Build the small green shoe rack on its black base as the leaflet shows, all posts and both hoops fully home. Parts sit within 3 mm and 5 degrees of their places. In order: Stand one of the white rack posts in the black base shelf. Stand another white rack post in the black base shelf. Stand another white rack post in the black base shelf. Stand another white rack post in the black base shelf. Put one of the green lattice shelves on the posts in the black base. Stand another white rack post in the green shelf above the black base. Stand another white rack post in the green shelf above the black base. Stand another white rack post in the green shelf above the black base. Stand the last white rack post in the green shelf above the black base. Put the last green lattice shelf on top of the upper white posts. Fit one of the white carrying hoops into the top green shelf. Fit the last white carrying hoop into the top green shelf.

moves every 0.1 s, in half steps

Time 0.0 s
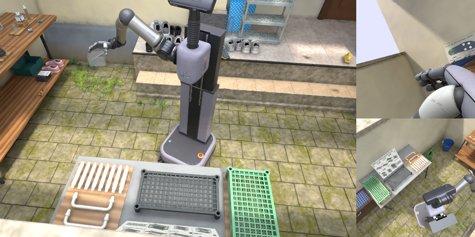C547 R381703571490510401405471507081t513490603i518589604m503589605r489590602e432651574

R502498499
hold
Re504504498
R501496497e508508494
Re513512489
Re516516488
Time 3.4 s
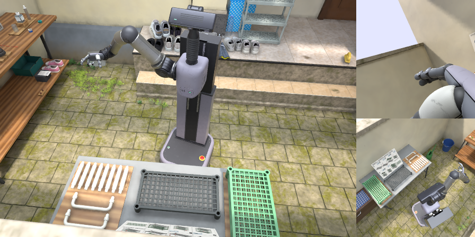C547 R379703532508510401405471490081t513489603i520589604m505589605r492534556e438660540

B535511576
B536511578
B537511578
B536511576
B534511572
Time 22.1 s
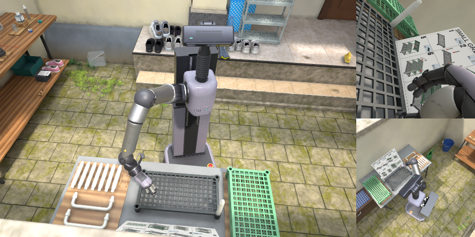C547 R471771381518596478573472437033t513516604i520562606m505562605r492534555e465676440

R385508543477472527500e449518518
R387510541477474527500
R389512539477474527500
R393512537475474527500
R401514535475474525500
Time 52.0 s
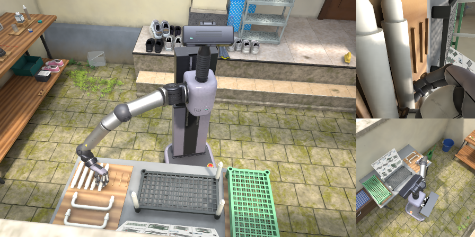C547 R404792399493577437599499488017t512524605i519553606m505553605r492534555e436712453

R500500504r500500497
R500482504
R502464504502502500500t501512497r500500498e498464506
R504456500506508492500t501511497i499493498r500500498
R508460500513516482500t501509498i499494498m499495498r500500498
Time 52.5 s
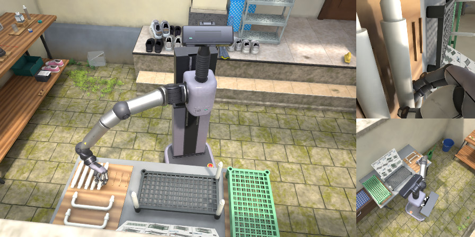C547 R404787399492578438599499486016t513524605i520553606m506553605r492534551e436707453

R512470502517522476500r500500498
R518476503519526473500r500500498
R526480505521526471500i499495498r500501498
R532482507521528469500
R538482509521528469500
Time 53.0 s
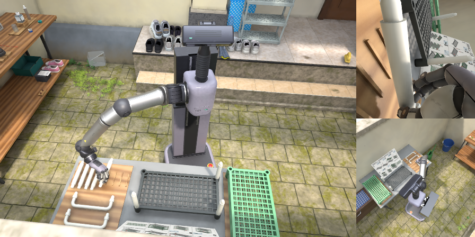C547 R408783400499587451592482466016t513524605i520553606m505552605r492535548e438702452

R542482509521528469500
R546480511521526471500t501512497i499494499r500501499
R548478513521526471500t502513496m500495498
R552478514521528469500t502514496i499493498
R554478516521528469500
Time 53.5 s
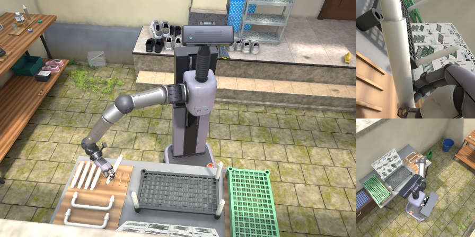C547 R418779403511593465577469444016t513524605i520553606m505552605r492536547e442694450

R558476516521528469500t501513497m500494498
R558476516521526469500e522458501
R560474516521526469500e520460503
R557474518521526471500
R557474518521528471500
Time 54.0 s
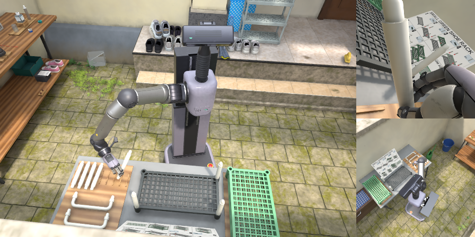C547 R431774407527593476554464424016t513524605i520553606m505552605r492536547e447684450

R557472518521528469500
R557472518521528469500
R553472518521528469500
R552472516521528471500
R550474515521528471500
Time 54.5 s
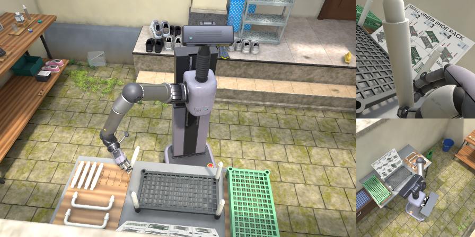C547 R443768411544588482527468409016t513524605i520553606m505552605r492536547e453676450

R548476515521526469500
R544476515519528469500
R540478513519528469500
R534480513519528471500t502511497i499494498m500495498
R530486511521528469500t502510497e510484510
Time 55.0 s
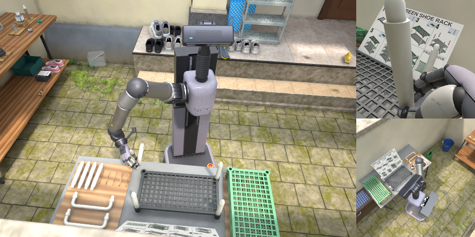C547 R453762414560578484500479402016t513524605i520553606m506552605r492536547e458670451

R524488509521528469500i499495498m500496498
R520494507521528469500t501510497i499495499
R514500506519526473500
R510514504515522478500
R504522502510514484500
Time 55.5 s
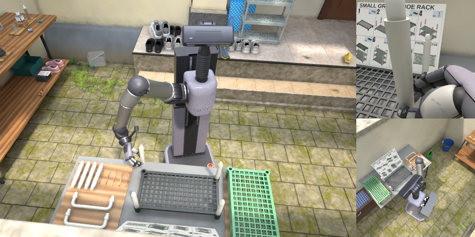C547 R457762415573566481477497403016t513524605i520553606m506552605r492536547e459669452

R502520502506508490500
hold
hold
R502500500500500502500
hold
hold
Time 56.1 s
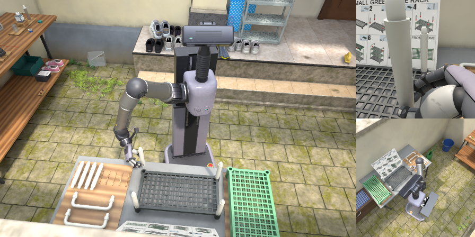C547 R457764416574564480474500404016t513524605i520553606m506552605r492536547e457671451

R500520500
R498540500502502502500
R498550500504502502500
R498546500504502504500
R500538502502502502500
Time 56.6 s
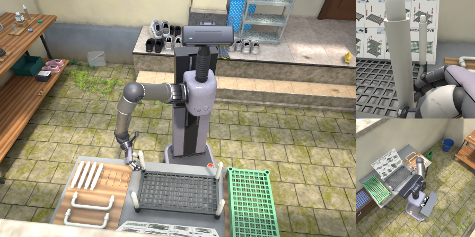C547 R457772415574565480473502404016t513524605i520553606m506552605r492536547e454676450

R500528502
R500522502
R502518500
R502518500
R502518500
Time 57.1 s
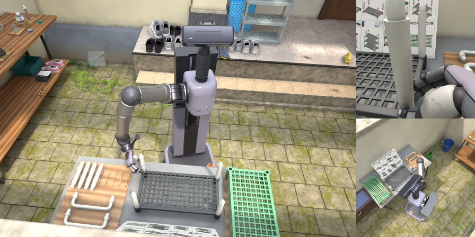C547 R457778415573565480472502404016t513524605i520553606m506552605r492536547e450681449

R500522500
R502524500
R502518500
hold
hold
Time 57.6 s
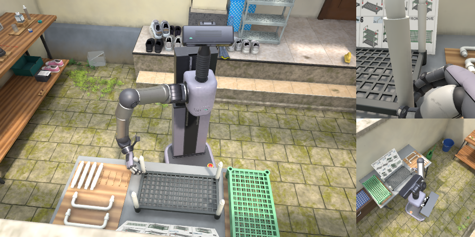C547 R457782415573565480472501404016t514524605i520553606m506552605r492536547e448684449

Rt499511497i499493498m499495498
Rt499512497
Rt500510497i499494498
Rt500503500i499498500m500499500
R502502502500502500500t500499500i500501500m501501500
R502502502500504500500t500498500i500502500m501503500
R502500502500506500500t500497500i500504500m500504500
Rt500496500i500505500m500505501
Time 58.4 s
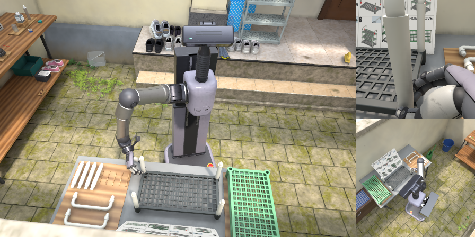C547 R456782416573565478471501404020t514522605i520556606m506554604r492536547e448684449

R500498500500504502500t499494500i500508500m499510501r500499504
R482496505i500505499m499510501e494498508
R468490513502504500500m499506500r500499504e492498510
R471482537502510490500t499499500m500501500r500499504
R486476558505516482500m500499500r500499504
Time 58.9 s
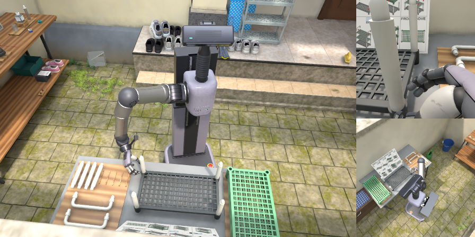C547 R452781418573564476467502406034t513516605i520562605m505564605r492535552e447683450

R506470576507520478500
R518468583509520478500m500499500
R520470575509518480500r500500501
R512476560509518480500
R507484536
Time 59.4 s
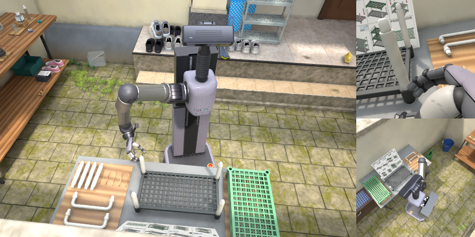C547 R454774434578554468454514412034t513516605i520562605m505562605r492534555e447680453

R504492516502506492500
hold
hold
hold
B497502503
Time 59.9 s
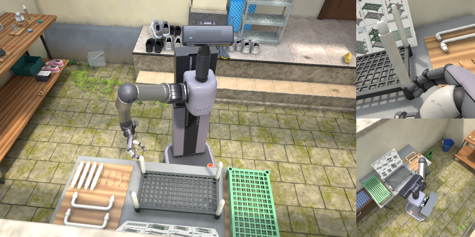C547 R455773436579552467453516413034t513516605i520562605m505562605r492534555e447680453

B488506511
B475513521
B463519531
B454524540
B448526545
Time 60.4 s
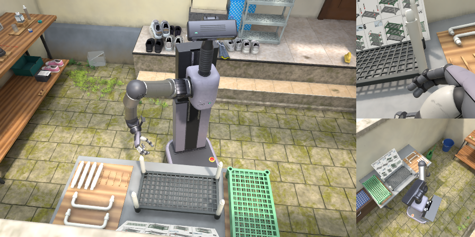C547 R467773445581552474461516410034t513516605i520562605m505562605r492534555e457680462

B445527547
B447526545
B453524541
B462520534
B473514524
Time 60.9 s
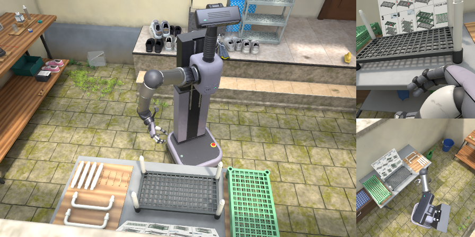C547 R486773465585552487475516404034t513516605i520562605m505562605r492534555e474680479

B485507513
hold
hold
hold
hold
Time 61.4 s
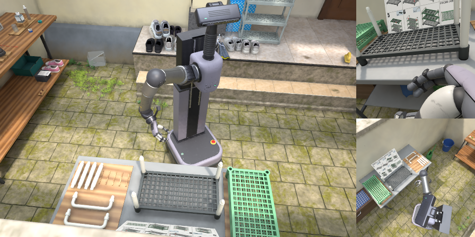C547 R488773467585552489477517404034t513516605i520562605m505562605r492534555e476680482

hold
hold
hold
R507500496509508490500t500497500i500503500m500503500
R513502491517516478500
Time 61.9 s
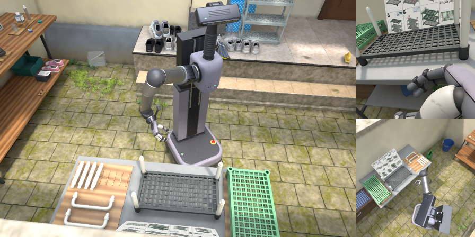C547 R488773467585551489477518404034t513516605i520563605m505563605r492534555e476680482

R525504480523524472500m500503500
R535504473524526470500
R550504465524526470500
R560504460524526470500
R568504454523526472500
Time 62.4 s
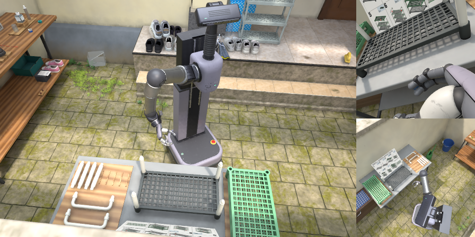C547 R497774460592533479466541415039t513514605i520565605m505565605r492534555e476680482

R575502452523526472500
R584502452523528472500
R588502452523528472500
R592504453523528474500
R596502454521528473500
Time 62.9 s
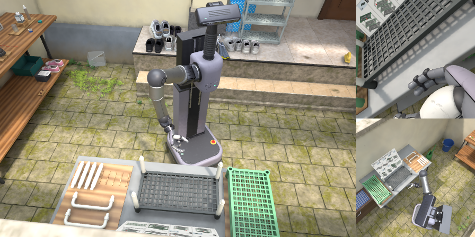C547 R515774449592517464462563432039t513514605i520565605m505565605r492534555e476681481

R600502455523530474500
R601502458523530474500
R602502460523530474500
R602502462521530473500
R600500466523530474500
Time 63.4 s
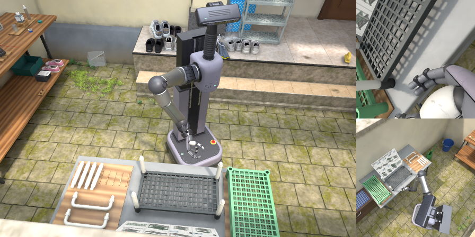C547 R537775438584506446464581453039t513513605i520565605m505565605r492534555e478688476

R600498468523532474500
R601498472523532474500
R599498476522532475500
R596498479522532475500
R594498481522532475500e583510475
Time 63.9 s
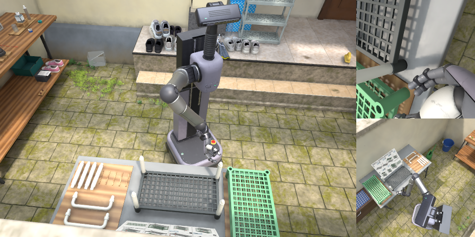C547 R558775431569502427473593476039t513513605i520565605m505565605r492534555e494693467

R590498486522532475500e579510480
R586496487522532475500e574510485
R582496492522532475500e566512489
R577496494522532475500e563516492
R573496495522532475500e558516495
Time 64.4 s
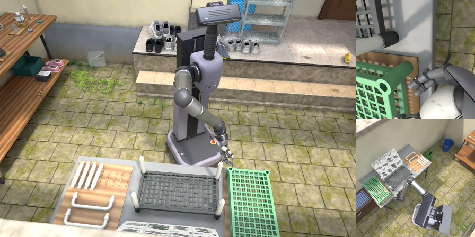C547 R576775428549504413488599498039t513513605i520565605m505565605r492534555e510696463

R566496495522532475500e551514497
R559496497522532475500
R554496500522532477500
R550494501522532477500
R544494501522532477500
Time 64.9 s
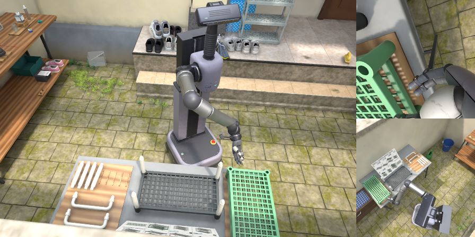C547 R588774426529512405506599514039t513513605i520565605m505565605r492534555e520699463

R535494500522532477500
R529496502522532477500
R522496503522534477500
R516494503522532477500
R510496503515522486500
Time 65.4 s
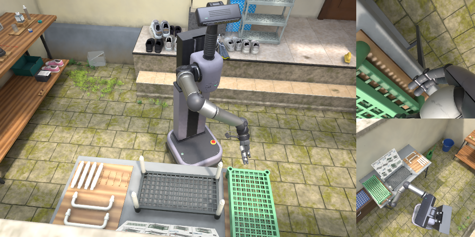C547 R594774426506526404531591527039t513513605i520565605m505565605r492534555e524702463

hold
hold
hold
R499502483
R496506465499498498500
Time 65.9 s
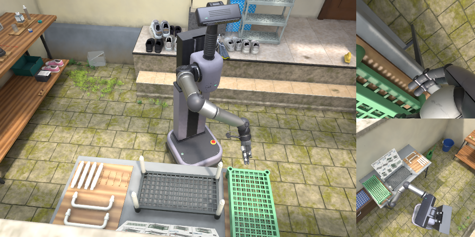C547 R595774425502529404534590528039t513513605i520565605m505565605r492534555e524703463

R495510455
R495508456
R497504461
R498500466
R497500468
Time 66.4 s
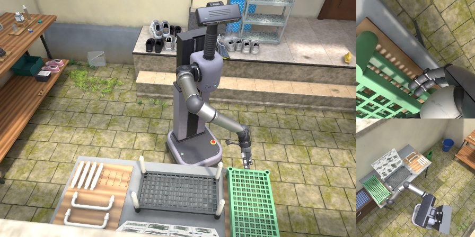C547 R594776415503529404535589528039t513513605i520565605m505565605r492534555e523705463

R497498470
R497498470
R498498472
R500498481
R500498492
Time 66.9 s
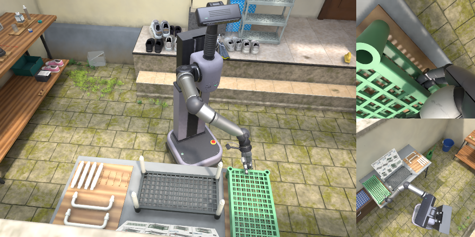C547 R593776409503529404535589528040t513513605i520565605m505566605r492534555e524706462

hold
hold
R505492506492502512500t500506500i499496500m500496500
R506484506484506524500t500507500i499495500m500495500
R510482507475508532500i500495500m500495500
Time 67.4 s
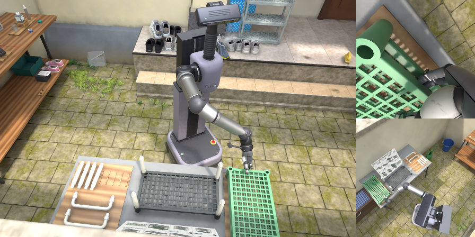C547 R594774409499524403528593522031t513518605i520562605m505563606r492534555e527706463

R510484507471508533500t500506500i500495500m500499500
R508490507466506529500t500505500i501500500m500501500
R508492507465506527500t500505500i500501500
R506494506464504522500t500505500
R505494506465504519500t500505500
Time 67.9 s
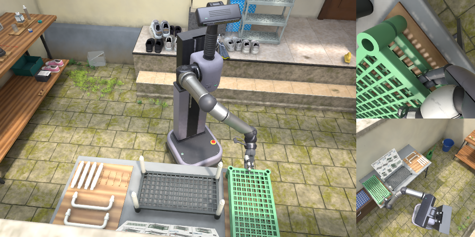C547 R595772410492497400508600497025t513526605i520563606m505563606r492534555e539707467

R503494505469502511500t500505500
R501492504475502507500t500505500
R501490504478502504500t500505500
R501490504479502502500t500505500
R501490504481500500500t500505500
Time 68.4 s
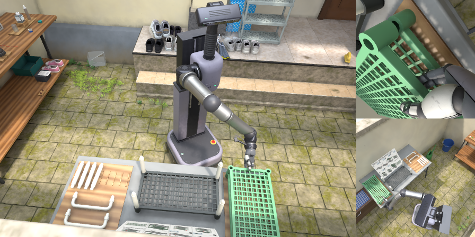C547 R595770411491478403503597478018t513533605i520563606m505564606r492534555e545710469

R501490504483500501500t500502499m500498500
R499492502485500502500t500509496i499494499m500494498r500500499
R499492502487502500500t501516492i499490498m500490497r500500497
R499492502489500501500t502521489i499487497m499487496
Rt502515492m499491497
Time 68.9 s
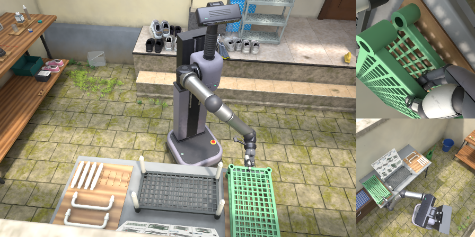C547 R595768411491468406502595468004t513542601i520558605m505559604r492534553e547711470

R499494502496500501500m499491497r500500498
Rt502515492i499491498r500500498
Rr500500498
Rr500500498
hold
R499494502496500501500m500490497r500500498
R499480502482502503500
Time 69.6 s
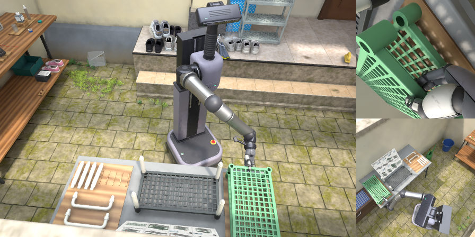C547 R595768411491467406502594467004t513542602i520557605m505558604r492534550e547711470

R499464502471502506500
R499450502465498506500t503516491r500501498
R500440500467494506500
R495430496480482504500
R490420491497470503500t502520490m500491498r500501499
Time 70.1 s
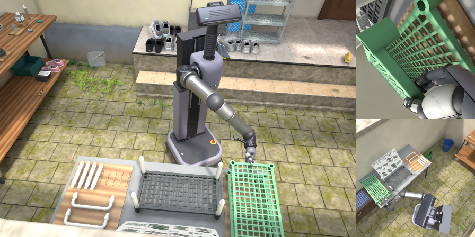C547 R595757411496449414500586449007t513539603i520558605m505559604r492535547e548707471

R481418486508462502500e431396487
R477418480512460502500
R468420475512460502500
R461422471512458502500
R449426470510456501500
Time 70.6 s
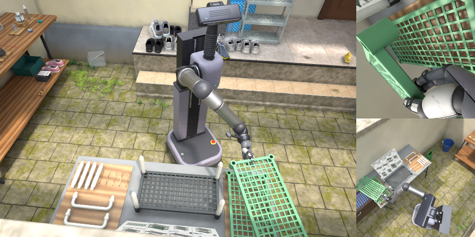C547 R591740406524459412512591461007t513539603i520558605m506559604r492536547e529686469

R437430468508456500500
R423436470506456500500
R413444471506456500500
R401452476503456497500
R389458480501456496500
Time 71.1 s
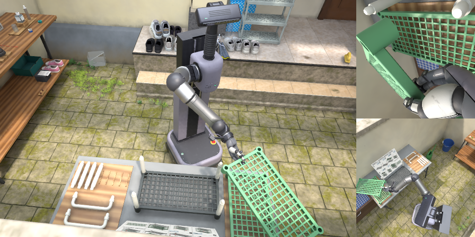C547 R574728399552466422524594475007t513539603i520558605m506559604r492536547e496679473

R378466488500456494500
R373474492498456493500
R368482499496458493500
R361490501494460492500
R355494508492462491500t503520489m499490497
